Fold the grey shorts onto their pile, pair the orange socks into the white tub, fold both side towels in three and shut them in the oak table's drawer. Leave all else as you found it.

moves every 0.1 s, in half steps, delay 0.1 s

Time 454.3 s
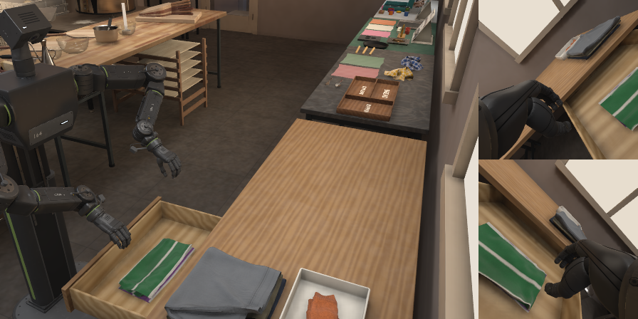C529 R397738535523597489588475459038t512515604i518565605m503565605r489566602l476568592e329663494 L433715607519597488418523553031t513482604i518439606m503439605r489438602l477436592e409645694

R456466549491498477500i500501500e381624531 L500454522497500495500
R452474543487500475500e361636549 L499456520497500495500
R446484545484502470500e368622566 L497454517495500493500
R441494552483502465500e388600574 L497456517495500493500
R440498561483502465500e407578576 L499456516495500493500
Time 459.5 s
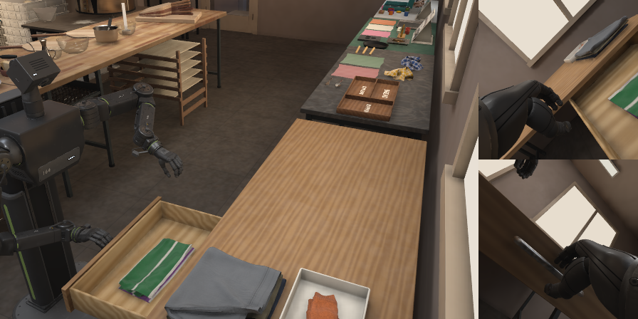C529 R375773568577553464548415478040t512513604i518565606m503565605r489566602l476568592e277745540 L434724618531593480422537551031t513482604i518439606m503439605r489438602l477436592e391675712

hold
Rt500503500i500496500m500497500r500497500l500498500
Rt500505500i500494500m500495500r500495500l500496500
Ri500494500r500495500l500496500
Rt500504500i500494500m500495500r500494500l500496500
Rt500504500i500494500m500495500r500494500l500495500
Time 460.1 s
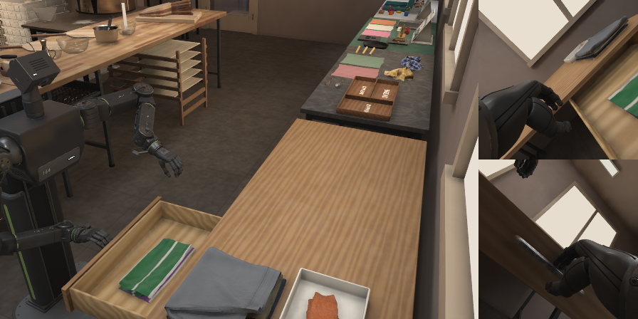C529 R375773568577553464548415478030t512517604i518559606m503561605r490561602l476564592e277745540 L434724618531593480422537551031t513482604i518439606m503439605r489438602l477436592e391675712

Rt500504500i500494500m500495500r500494500l500495500
Rt500504500i500494500m500495500r500494500l500495500
Rt500504500i500494500m500495500r500494500l501494500
Rt500504500i500493500m500495500r500494500l501494500
Rt500504500i500493499m500495500r500494500l500494500
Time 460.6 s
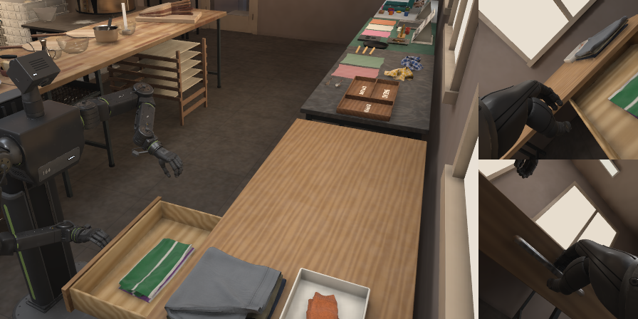C529 R375773568577553464548415478016t513523604i518550606m503553605r489552603l477556592e277745540 L434724618531593480422537551031t513482604i518439606m503439605r489438602l477436592e391675712

Rt500505500i500493499m500495500r500494500l500495500
Rt500505500i500498500m500495500r500494499l500494500
Rt500505500m500495500r500499499l500494500
Rt500505500m500495500l500494500
Rm500499500l500498500
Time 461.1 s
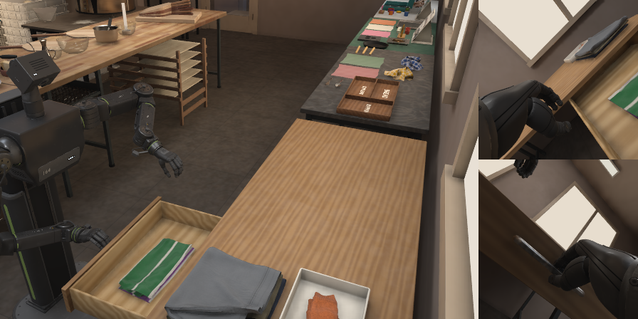C529 R375773568577553464548415478005t513529605i518546606m503546606r489548603l477547592e277745540 L434724618531593480422537551031t513482604i518439606m503439605r489438602l477436592e391675712

Rt501511496i499491497m500497498r501497499l501498499
Rt503523489i498484493m501494496r501496498l501496499
Rt504530483i498480490m501491494r501494498l501496499
Rt504529484m501492495
Ri500482492r500496498l501495498
Rm500493497r500496498
hold
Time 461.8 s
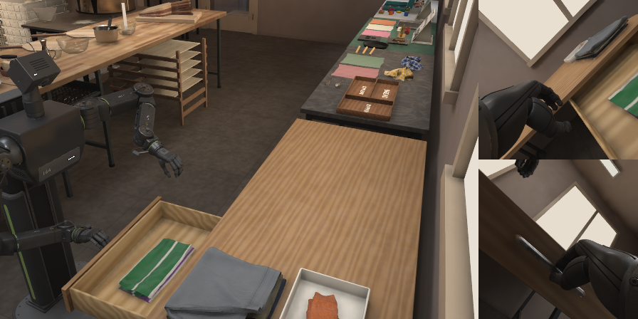C529 R376773568577553464548415479000t513532604i517544606m504543604r489547602l476547592e277745540 L434724618531593480422537551031t513482604i518439606m503439605r489438602l477436592e391675712

Rl502496499
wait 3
R497498499l500497499
R503498498
R510498493
R518498490
R525496487
R533494485i499485492
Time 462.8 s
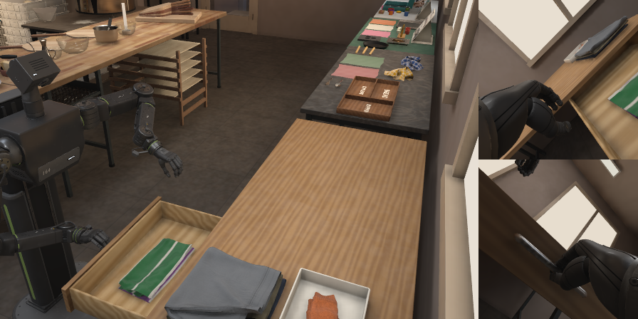C529 R377774567577553464549415478000t513533603i517541605m504539602r490543600l476547592e278745540 L434724618531593480422537551031t513482604i518439606m503439605r489438602l477436592e391675712

R543492478t504528485i499485492
R552492474m500497499
R557492470502500499500 L499500498
R560492471
R562490470l500499500
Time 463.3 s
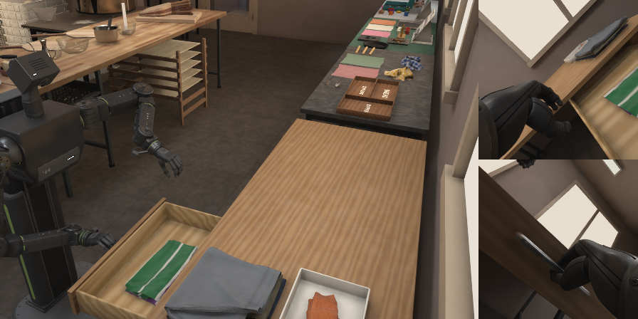C529 R385774563577553464548415478000t512534603i517539604m503538603r490543600l477544591e284746539 L434724618531593480422537551031t513482604i518439606m503439605r489438602l477436592e391675712

R562488470i499486493
R563492469
R563494469502500503500l500499500
R562496467503500505500
R561498468i499487493
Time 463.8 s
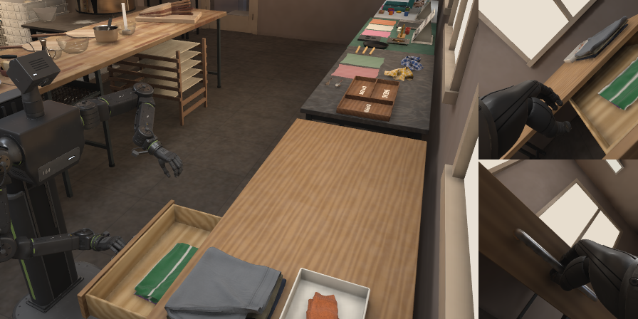C529 R398774558578552465547415478000t511534603i517538604m503537602r490543600l477543591e293747539 L434724618531593480422537551031t513482604i518439606m503439605r489438602l477436592e391675712

R562498467l500499500
R562498467
R563498469
R563500469l500499500
R562500467m501497498
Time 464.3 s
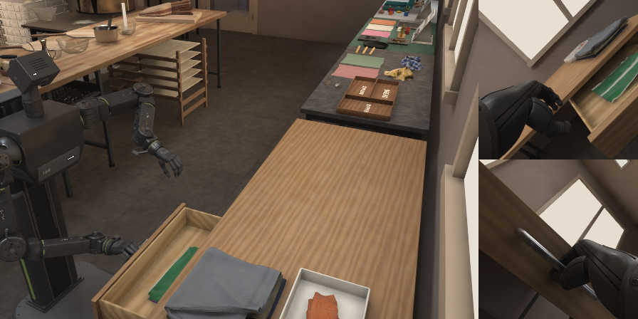C529 R410775552577554465549416477000t511535602i517538604m503538603r490543600l477542591e302747539 L434724618531593480422537551031t513482604i518439606m503439605r489438602l477436592e391675712

R562500467
R562500467l500499500
R563502469
R562502470
R559504469l500499500
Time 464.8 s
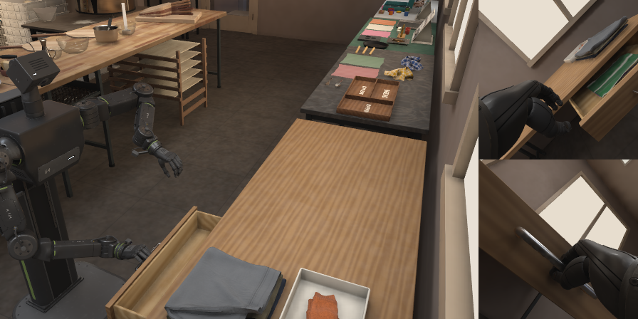C529 R422775546577554465549416477000t511536602i517538604m504538602r490543600l477541592e313745539 L434724618531593480422537551031t513482604i518439606m503439605r489438602l477436592e391675712

R557504470
R556504471
R552504474l500499500
R548504474l500503500
R546504475
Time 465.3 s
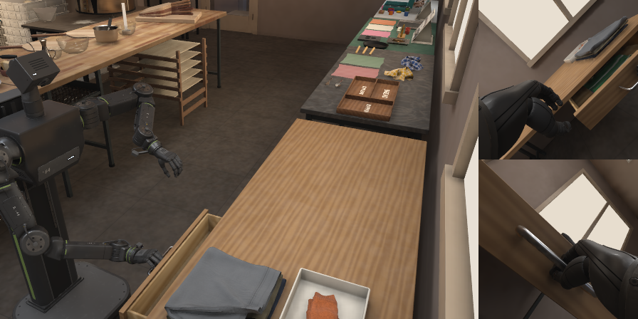C529 R434776541577554465549416477000t511537602i517538604m504538603r490543600l477540592e324742540 L434724618531593480422537551031t513482604i518439606m503439605r489438602l477436592e391675712

R542504476
R539504478l500501500
R535504481
R530502484
R527502484
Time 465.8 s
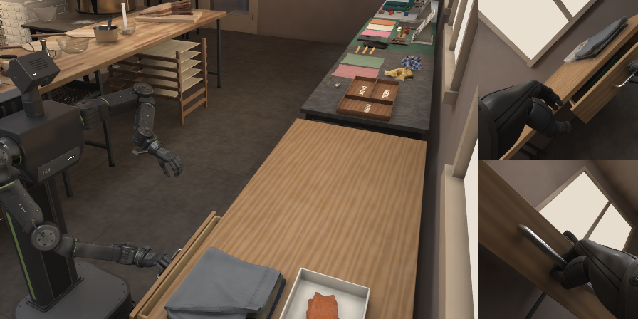C529 R442776537577554465549416477000t511537602i517538604m504538603r490543600l477543592e332738541 L434724618531593480422537551031t513482604i518439606m503439605r489438602l477436592e392675712

R520502486t503518491i499491496m499499500r500501501
Rt502509495i500496498m499502501r500502501
Rt501500499i502501500m498504502r500503501l500501500
Rt501499500i502502501m499504502r500502501
Rr500502501
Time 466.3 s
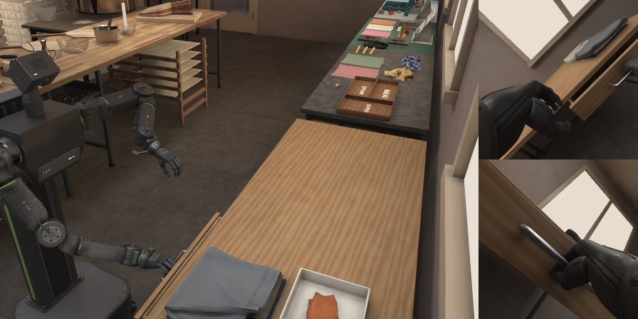C529 R445777536577554465549416477000t511535602i518539604m503539603r490545601l477543592e336736542 L434724618531593480422537551031t513482604i518439606m503439605r489438602l477436592e392675712

Rt500501499i501503501
R504498495t500501499 L499502498
Re501506497 L499508498e500508500
Ri501503501e494518492 L499516498e498518501
Re488532486 L499524498e498528501
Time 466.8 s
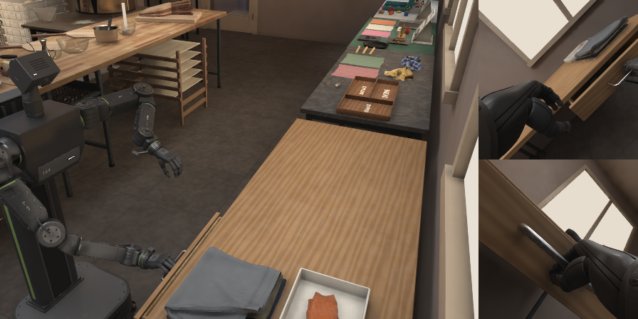C529 R445777536576554465549416477000t511532603i518538604m503539603r490544601l477544592e336736542 L434724618531593480422537551031t513482604i518439606m503439605r489438602l477436592e392675712

R504496495e484542484 L499532498e498536501
Re483548482 L499538498e498540501
Re484552484 L497544499e498546501
Ri501504501e485552486 L499546498e498548501
R502498496e488550486 L497546499e498548501
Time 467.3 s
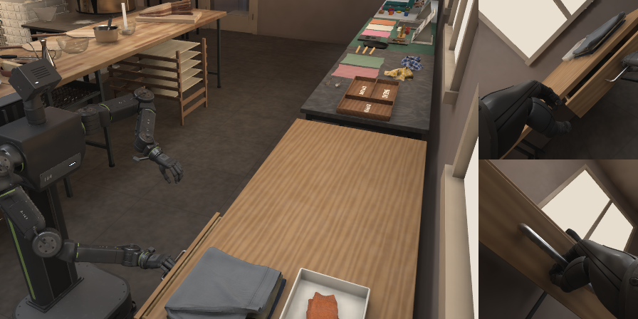C529 R445777536576554465549416477000t511532603i518538604m503538603r490544601l477544592e332745539 L434732618531593480422537551031t513482604i518439606m503439605r489438602l477436592e392683712

Re492546488 L499542498e500544500
Rm500504502e494540492 L499538498e500538500
Re497532495 L499530498e500530500
R502500496 L499522498e500522500
hold
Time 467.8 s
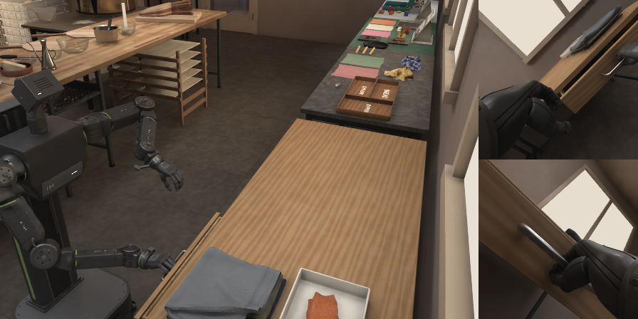C529 R445777536576554465549416477000t511532603i518538604m503538603r490544601l477544592e329756537 L434741618531593480422537551031t513482604i518439606m503439605r489438602l477436592e392692712

hold
hold
R508500494
R513498491m500503502
R521500488
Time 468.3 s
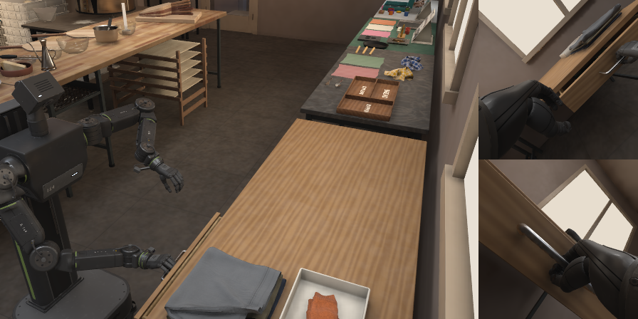C529 R446777535576554465549416477000t511532603i518538604m504538603r490544601l477544592e329757537 L434742618531593480422537551031t513482604i518439606m503439605r489438602l477436592e392693712

R524500486
R527500486r499502501
R529500485
R529500485
R529500485
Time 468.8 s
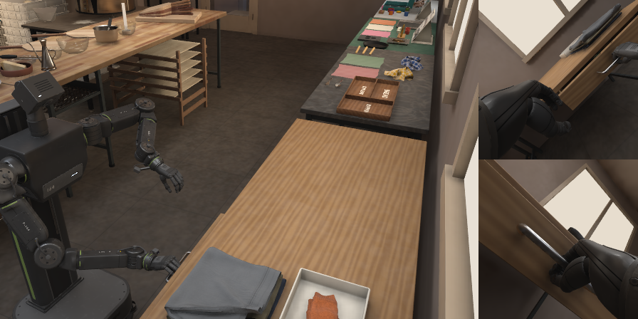C529 R450777533577554465549416477000t511531603i518537604m504538603r490544601l477544592e333755537 L434742618531593480422537551031t513482604i518439606m503439605r489438602l477436592e392693712

R527500484r500502501
R524500486
R518500488
hold
hold
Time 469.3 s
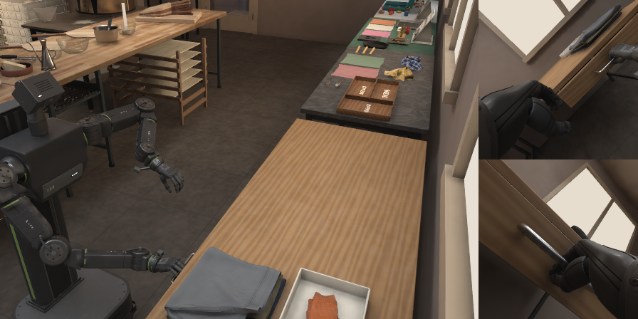C529 R455777531577554465549416477000t511531603i518537604m504538603r490544601l477544592e338752538 L434743618531593480422537551031t513482604i518439606m503439605r489438602l477436592e392693712

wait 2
R507500495
R510500493
R513500491i501505502
R513500491i501504502
R513500491i501505502
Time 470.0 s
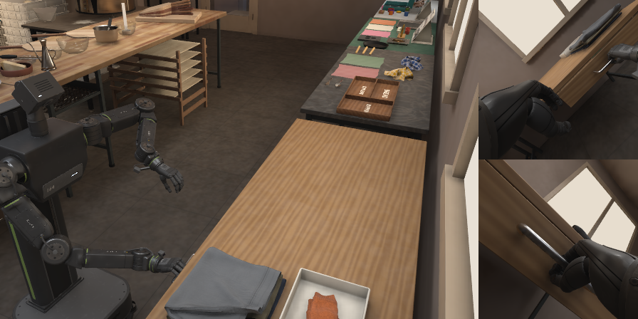C529 R456777531577554465549416477000t511531603i518538604m504538603r490544601l477544592e340751538 L434742618531593480422537551031t513482604i518439606m503439605r489438602l477436592e392693712

R513500491
R512500492
R512500492
R512500492i501504501
R512500492
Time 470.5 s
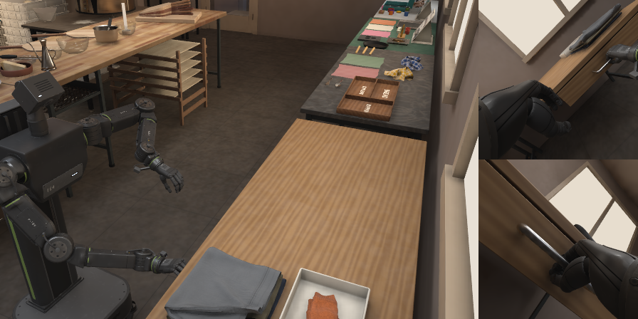C529 R458777530577554465549416477000t511532603i518538604m504538603r490544601l477544592e342749539 L434743618531593480422537551031t513482604i518439606m503439605r489438602l477436592e392693712

R512500492
R513500491i501504502
R515500490
R499502498
hold
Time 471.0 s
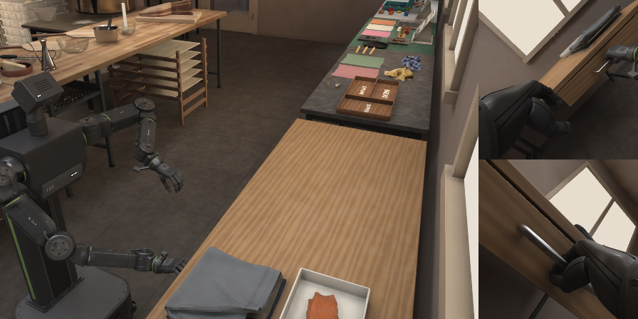C529 R458776529577554465549416477000t511530603i518536603m504536602r490542600l477544592e344748539 L434742618532593480422537551031t513482604i518439606m503439605r489438602l477436592e392693712

hold
hold
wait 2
R498496497t500501500i501505502m500504502r500502501l499502500
R494492499t500494501i502512504m500508502r499508501l498507501
R489490502t500483501i502524503m499522502r499518501l497517501
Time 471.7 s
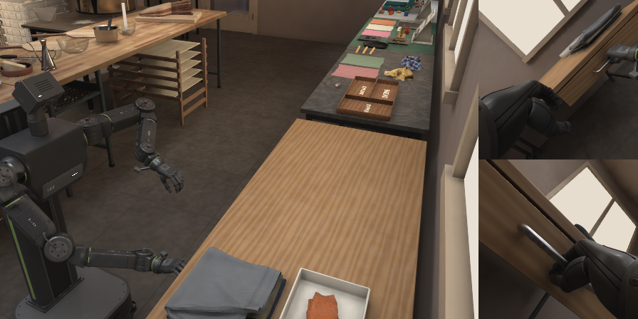C529 R458777530576554465549416477000t511531603i518538604m504539604r490545601l477544592e342749539 L434743618531593480422537551031t513482604i518439606m503439605r489438602l477436592e392693712

R488486504t500480501i502526502m499525502r499521501l500522500
R488488501i501525500m500523501r499517500
R493488500t501493500i499522499m500518501r501512500
R496492498i498520498m500516500r501509499
R499494498i498517498m500514500r501507500
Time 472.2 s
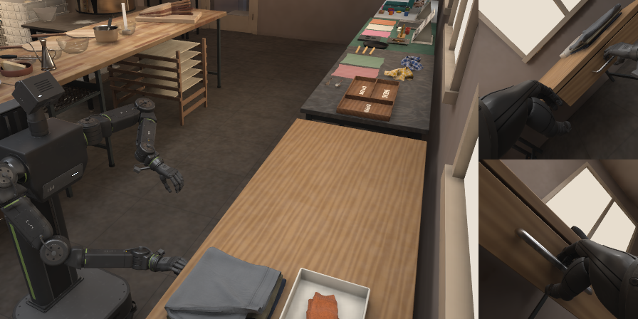C529 R455775531576554465549416477036t511512604i519560605m503561604r489565602l476567592e339752538 L434743618531593480422537551031t513482604i518439606m503439605r489438602l477436592e392693712

Ri498515498m500512500l500501500
Rt500501500i498512499m500510501r500502500
R502494496t501501500i498510500r500501500
Ri499508501m500508502
Rr500499501
Ri500508502m500507503r500497501
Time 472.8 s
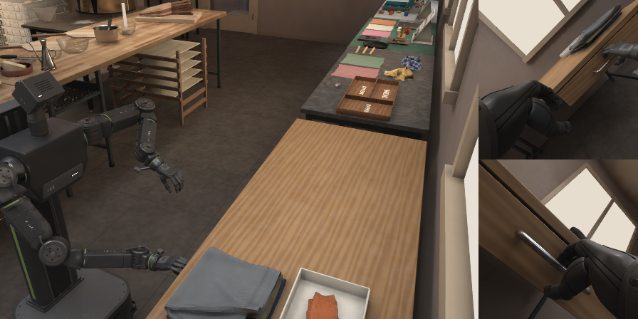C529 R455775531577554465549416477044t513512604i516568603m504568604r490571602l477569592e338752537 L434743618531593480422537551031t513482604i518439606m503439605r489438602l477436592e392693712

Ri500508502r500496500
Ri500508502
hold
Ri501508501m500506502
Rm500506501
Ri502508500
Rm499506501
R504498495m499505500
R493492500m499505501
R482482505i502508501
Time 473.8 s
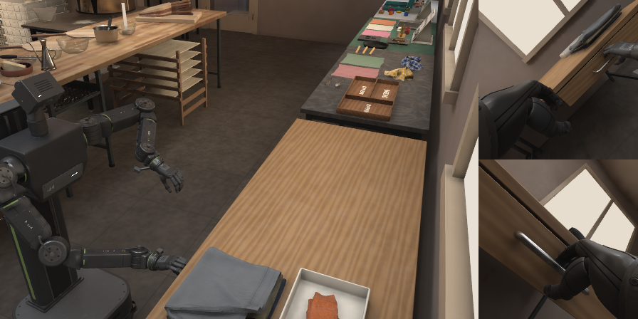C529 R454774531577554465549416477043t513512604i517567605m504568606r490567602l477569592e338752537 L434743618531593480422537551031t513482604i518439606m503439605r489438602l477436592e392693712

R471474510
R463472513i501503500m500499500
R460472516i499494500m500495499
R461474514i499493499
R463474516i499494499m500496499
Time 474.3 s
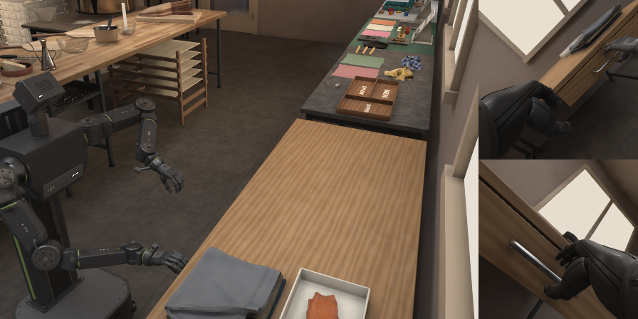C529 R449770533576554465549416477047t513512604i519573606m503570606r490567602l477569592e331756536 L434743618531593480422537551031t513482604i518439606m503439605r489438602l477436592e391693712

R466476514
R475482510i500499500
hold
R496496501
hold
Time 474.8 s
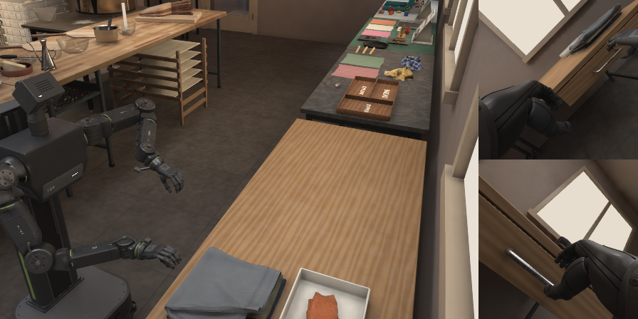C529 R443766536576554465549416477043t513512604i518567605m503566605r490567602l477569592e325759536 L434743618531593480422537551031t513482604i518439606m503439605r489438602l477436592e391693712

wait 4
R500498500
hold
hold
hold
R472474490504502509500t500497501i500503500m500503500r500503500l500503500
R448448480509502520500t500492501i500508500m500509500r500509500l501505500e462504466
R427430472512502528500t500487500i500513500m500514500r500513500l501509498e454496444
R423426473513500530500i500511500r500511500
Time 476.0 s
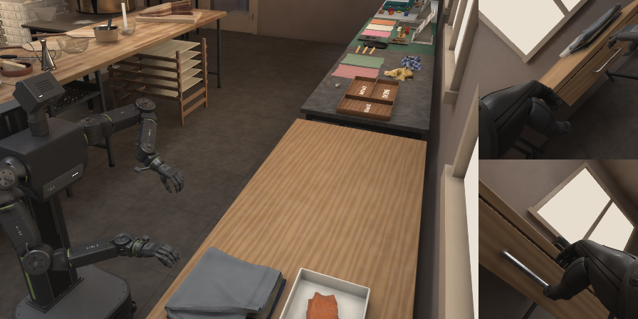C529 R439762535573559466553419474049t513508605i518570605m503570605r490570602l477572592e322759534 L434743618531593480422537551031t513482604i518439606m503439605r489438602l477436592e391693712

R423428473513500530500l500505499
R426428473513498530500
R435428469512496531500l500501500
R447426461513492533500l499502499
R453424457513490533500
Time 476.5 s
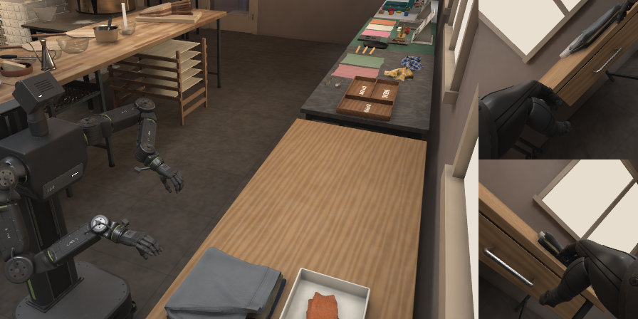C529 R423747529559576473569436468070t513498604i518581606m503581605r490581602l477580590e316755520 L434743618531593480422537551031t513482604i518439606m503439605r489438602l477436592e391693712

R458428456512490531500e517442430
R470448470508492522500
hold
hold
R497498499501500502500
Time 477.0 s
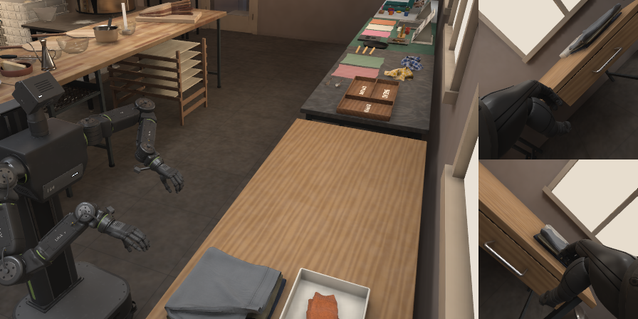C529 R415735522544588482582452469070t513498604i518581606m503581605r490581602l477579590e318746508 L434743618531593480422537551031t513482604i518439606m503439605r489438602l477436592e391693712

hold
hold
hold
R499494498e501494502 L497494499e502494499
R499484498e501486502 L497484499e502484499
R497472499e501472502 L497470499e502472499
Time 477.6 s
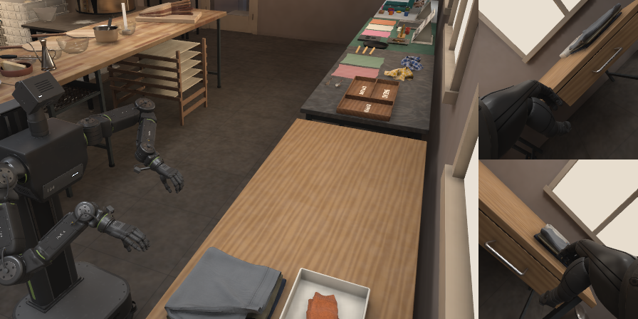C529 R415735522544588483583453469070t513498604i518581606m503581605r490581602l477579590e318745508 L434742618531593480422537551031t513482604i518439606m503439605r489438602l477436592e391693712

R497460499e500460500 L497458499e502460499
R497448499e502452499 L497448499e500452500
R497438499e506446498 L497438499e498448501
R498438501e507446500 L498438501e498448501
R498442501e504448499 L498442501e500448500
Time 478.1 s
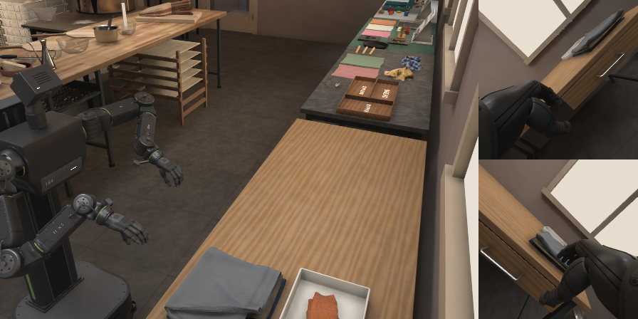C529 R415726522544588483583453468070t513498604i518581606m503581605r490581602l477579590e318737508 L434733618531593480422537551031t513482604i518439606m503439605r489438602l477436592e391685712

R497448499e501450502 L497446499e502450499
R497452499e498450501 L499450498e503450498
R497450499e498450501 L497450499e503450498
R497448499e500448500 L497448499e502448499
R497446499e502448499 L497444499e502448499
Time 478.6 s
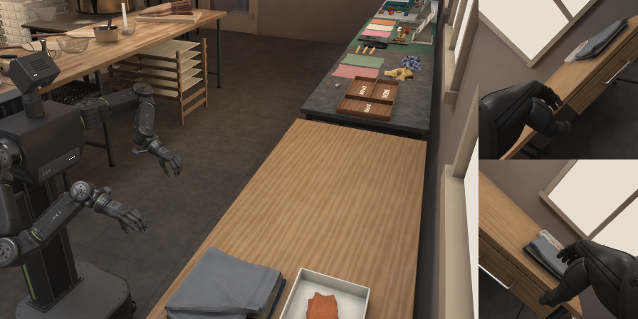C529 R415714522544588483583453469070t513498604i518581606m503581605r490581602l477579590e319726508 L434722618531593480422537551031t513482604i518439606m503439605r489438602l477436592e391674712

R497448499e502448499 L497446499e502450499
R497450499e500450500 L497450499e502450499
R497450499e500450500 L497450499e502450499
R497450499e498450501 L497450499e502450499
R497446499e501448502 L497446499e502448499
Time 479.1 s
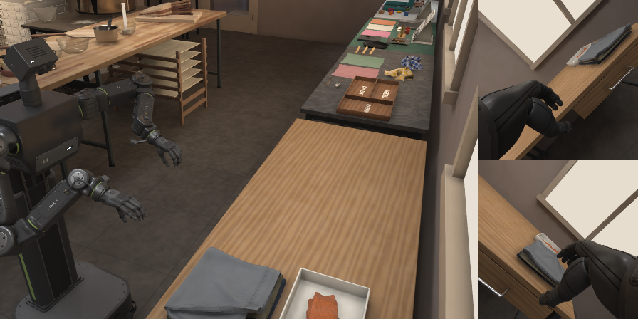C529 R415703522544588483583453469070t513498604i518581606m503581605r490581602l477579590e319715508 L434710618531593480422537551031t513482604i518439606m503439605r489438602l477436592e391663712

R497446499e500448500 L497448499e502448499
R497448499e500448500 L497448499e502448499
R497448499e500448500 L497448499e502448499
R497446499e500448500 L497446499e502448499
R497448499e500448500 L497448499e502448499
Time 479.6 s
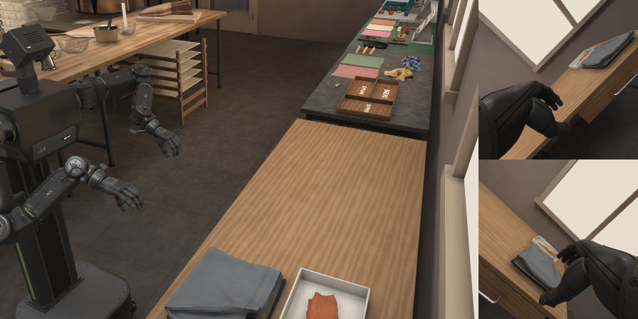C529 R415692522544588483583453469070t513498604i518581606m503581605r490581602l477579590e319703508 L434699618531593480422537551031t513482604i518439606m503439605r489438602l477436592e391651712

R497450499e500450500 L498450501e502448499
R497456499e498452501 L498454501e503450498
R497464499e494456502 L499462498e505454497
R497476499e496470501 L497476499e505468497
hold
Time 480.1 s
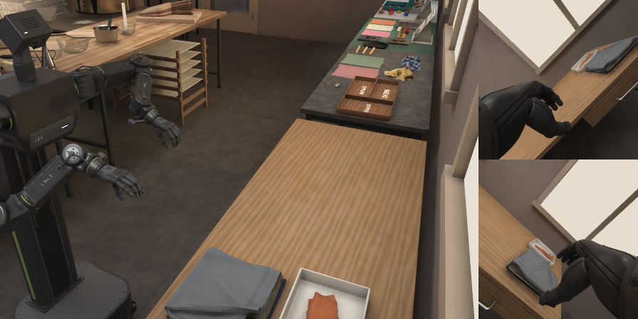C529 R415681522544588483583453468070t513498604i518581606m503581605r490581602l477579590e318693508 L434689618531593480422537551031t513482604i518439606m503439605r489438602l477436592e391640712

hold
hold
hold
Rt500499500i500501500m500501500r500501500l499504498 Lt500502500i500499500m500498500r500498500l500499500
Rt500493500i500504500m500507500r500506500l499508496 Lt500507500i500493500m500493500r500493500l500493500
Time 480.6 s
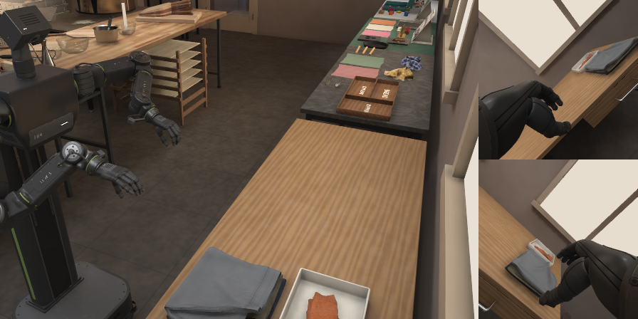C529 R415680522544588483583453469070t513498604i518581606m503581605r490581602l477579590e318691508 L434688618531593480422537551031t513482604i518439606m503439605r489438602l477436592e391638712

Rt500491499i500505500m500509500l500507497 Lt500513500i500488500m500488500r500488500l501490500
Ri500506499r500505500 Lt500516500i500484500m500484500r500486500l500485498
Ri500504499r500504500l499505497 Lt500517500i500483500m500483500r500483500l500485495
Lt500517499i500486499m500483500r500485500l500488495
Ll500492496
